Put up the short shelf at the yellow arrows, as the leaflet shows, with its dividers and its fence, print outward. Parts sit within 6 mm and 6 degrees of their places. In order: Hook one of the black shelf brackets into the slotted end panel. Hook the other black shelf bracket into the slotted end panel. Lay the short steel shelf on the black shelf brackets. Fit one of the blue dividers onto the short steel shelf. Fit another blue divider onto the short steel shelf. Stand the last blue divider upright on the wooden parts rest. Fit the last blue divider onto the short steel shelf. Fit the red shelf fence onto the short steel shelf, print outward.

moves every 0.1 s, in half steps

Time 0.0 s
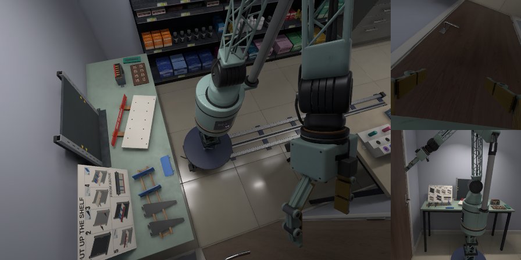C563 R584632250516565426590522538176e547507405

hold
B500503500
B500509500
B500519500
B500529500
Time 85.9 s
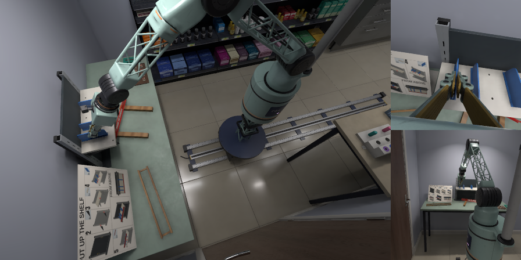C563 R379706348443580483471500596003e516568398

R500512500
R500512500
R498512499
R500510500
R500510500
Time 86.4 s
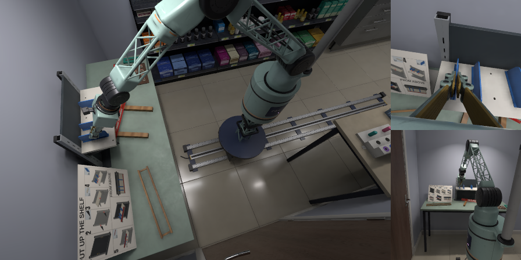C563 R379709348443580483470499596003e514570397

R500508500
hold
hold
R500500500
hold
hold
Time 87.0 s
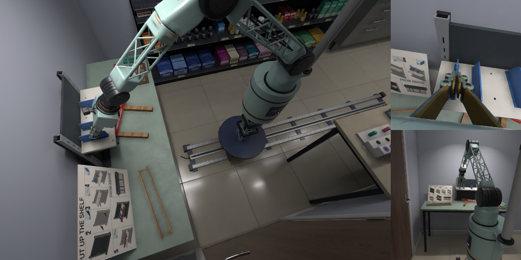C563 R378709347443580483470500596003e514570397

hold
R500500500
hold
hold
hold
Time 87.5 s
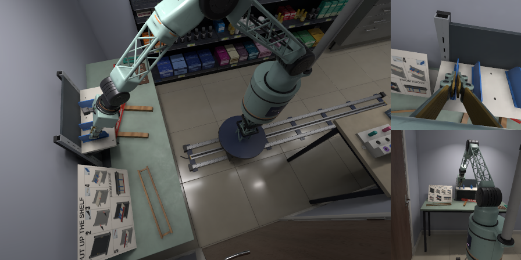C563 R378709347443580483470500596003e514570397

R500500500500500500520
hold
hold
hold
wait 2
R502498501
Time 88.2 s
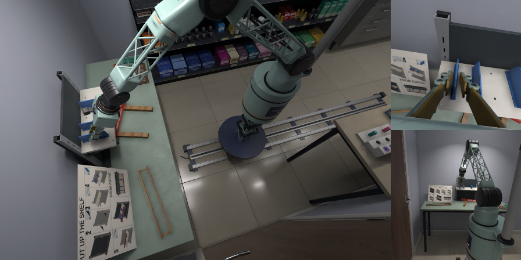C563 R378709347443580483470500596026e514570397

R509488504
R522474507
R539454513501500498500
R555442522504496498500
R569456540508488498500
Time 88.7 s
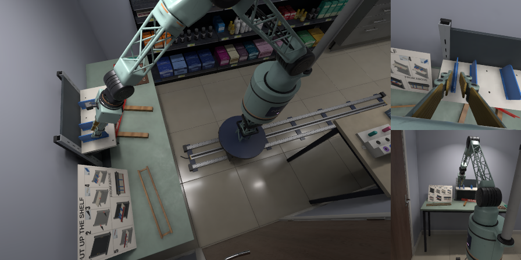C563 R384703349442580483470499595026e521561400

R578486560513480499500
R575522572517474496500
R568542575521470497500
R565554576524470496500
R562558576525470497500
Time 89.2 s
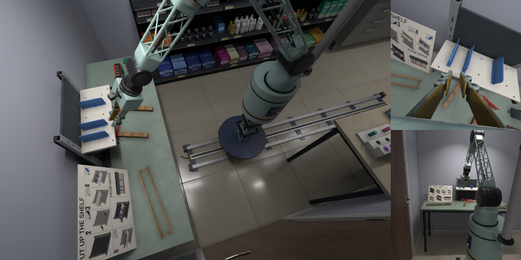C563 R404705367446582482449485585026e528551409

R556558575524470499500
R546558573526470500500
R530558572525470502500
R517556566525470502500
R501556560526472505500
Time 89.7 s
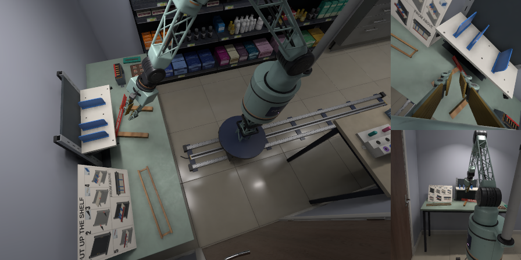C563 R415720385448584485429467563026e525552416

R488556555527472506500
R474556555530472510500
R461556556531472511500
R456556550531474511500
R453550539530476512500
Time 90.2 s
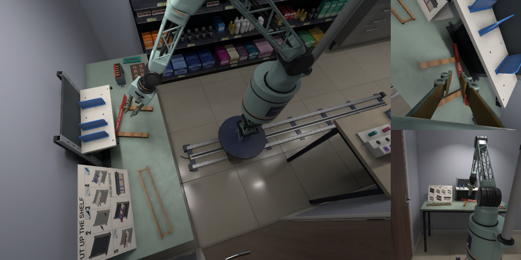C563 R409732397445583491421452537026e514562418

R453548536530478512500
R451552535531478511500
R445558529528482509500
R439566525523486508500
R445566515516492505500
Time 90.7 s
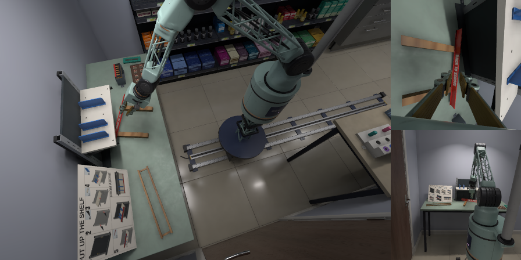C563 R394748406440580500420440505026e502577418

R458552506
R477528499
R491510499
hold
hold
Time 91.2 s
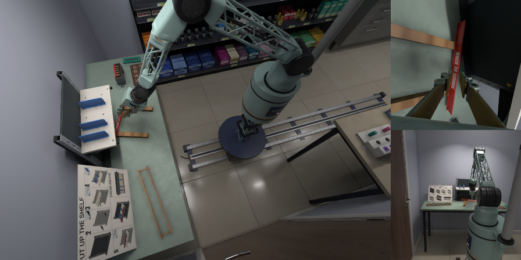C563 R388755407439579502421439502026e497585417

hold
hold
R488512500
R477528499
R466544502
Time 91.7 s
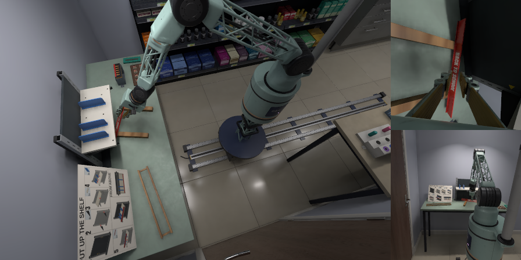C563 R385759407439579502421439502026e496588417

R464546500
R467540500
R474532500499500502488
R490520501
R502514501499498502474
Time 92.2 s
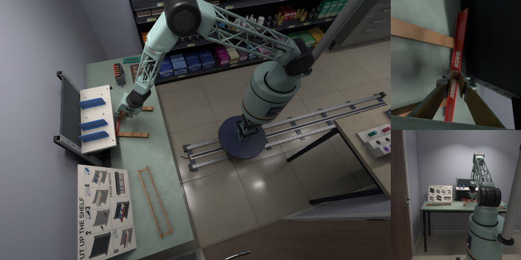C563 R379767407439579502421439503013e490598417

R510514499
R507516500500500500500
R507516500
R507516500
hold
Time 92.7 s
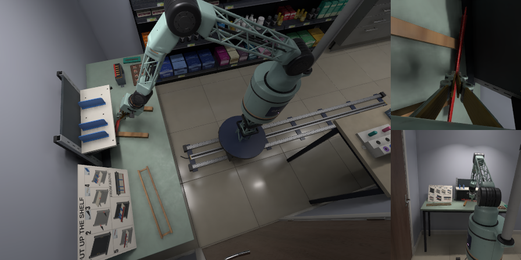C563 R380767407437578502422437502003e490599417

hold
R512500500
R519482500
R532454499
R542428498
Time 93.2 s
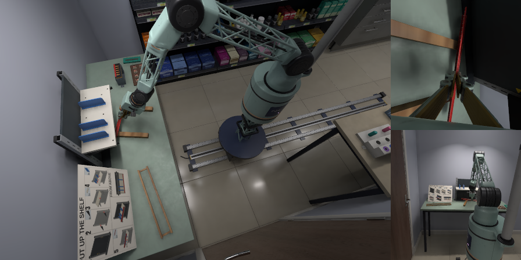C563 R384764407438578502422438502003e493594417

R558414499499500497500
R563412498499500494500
R567410496496496488500
R562412493491492480500
R553420492488488471500
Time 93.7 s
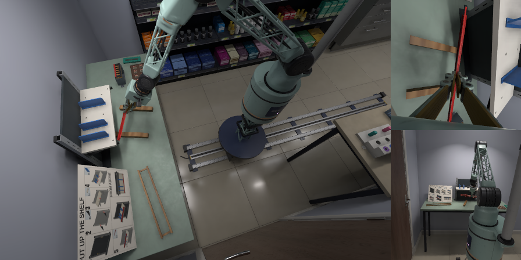C563 R401739405444583496417444502003e507571419

R544426488487484465500
R536432485488482464500
R529430485492482464500
R512426477498480466500
R499426476503480466500
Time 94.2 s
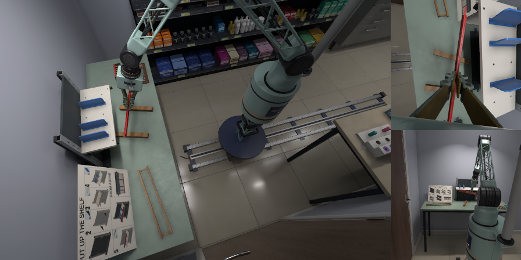C563 R408721401473595485405471490003e515559427

R481426471508480469500
R467428467511480472500
R459434464514482475500
R455442463515486481500
R452458467516488486500
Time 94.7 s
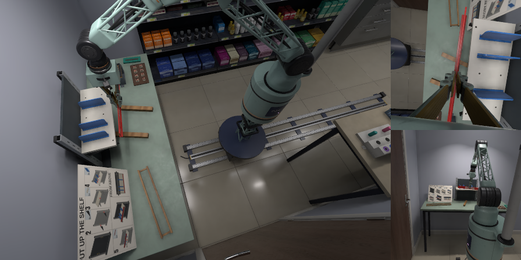C563 R399704393497600494404496474003e508569420

R449476469514492490500
R451498473509496494500
R455510481506498499500
R465516487502498501500
R473514490
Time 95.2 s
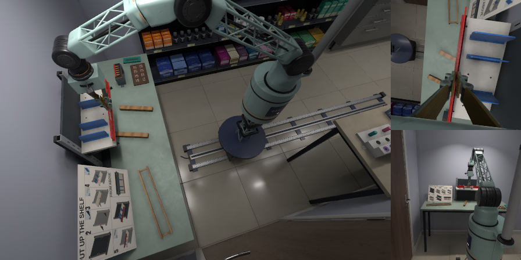C563 R389704388502600501405502470003e498586413

R483514494
R487510494
hold
hold
hold
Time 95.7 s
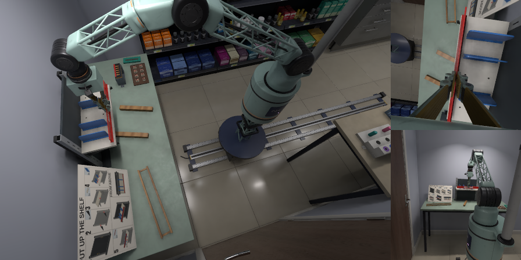C563 R386706386502600500405502470003e496590412

hold
hold
R500504500501500503500
R499508502499500504500
R500510500
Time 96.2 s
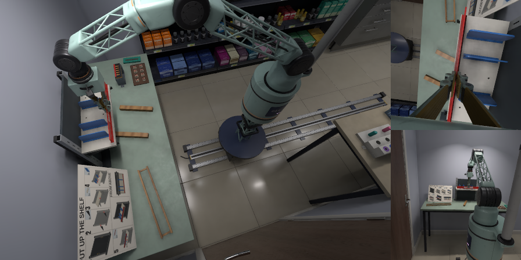C563 R386707387500600500405500470003e496589412

R500510500
R500512500
R500512500
R500512500
R500510500
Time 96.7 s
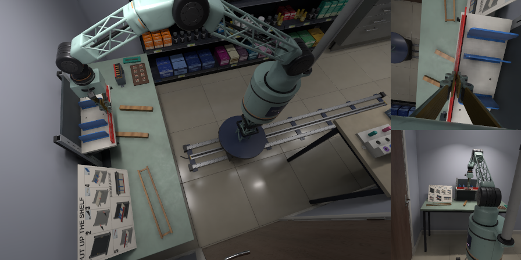C563 R386711386500600500405500470003e496589412

R500508500
hold
hold
R500502500500500500514
hold
hold
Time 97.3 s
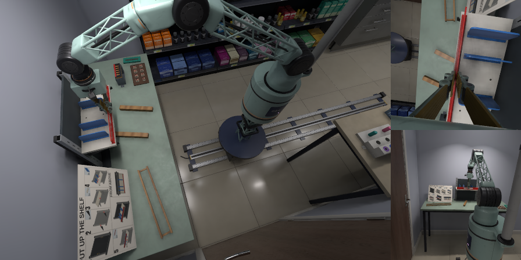C563 R386711387499600500405499470007e496590412

hold
R500494500
R500478500
R500456500
R503430502
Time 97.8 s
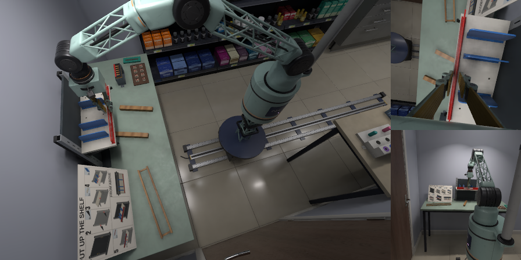C563 R386709387499600500405499470020e497588413

R511414505
R534408510
R556416517
R571432522
R571450522
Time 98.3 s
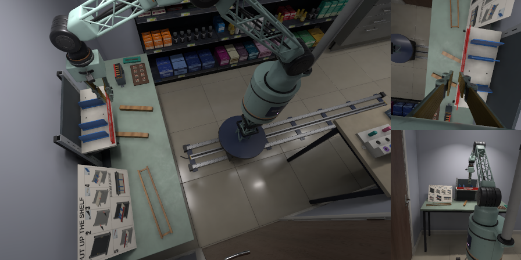C563 R396686390498600499405498470020e509570416

R559468519
R542480513
R520492506
hold
hold
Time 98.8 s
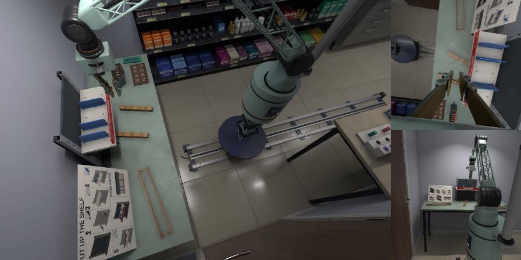C563 R406681392499600499405498470020e516560418

hold
hold
hold
hold
hold
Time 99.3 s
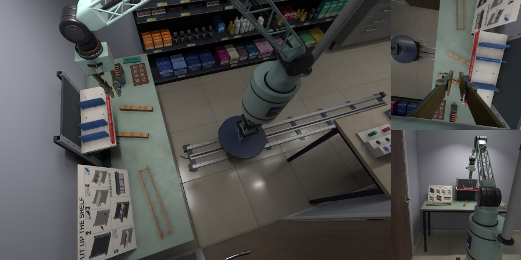C563 R405681392499600500405499470020e516561418

hold
hold
hold
hold
hold
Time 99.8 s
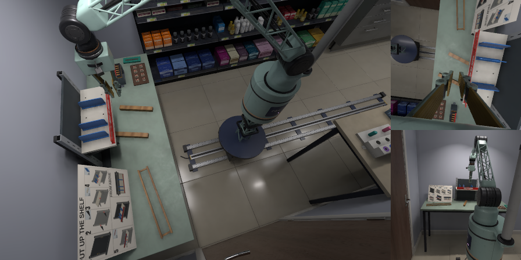C563 R405681392500600500405499470020e516561418

done
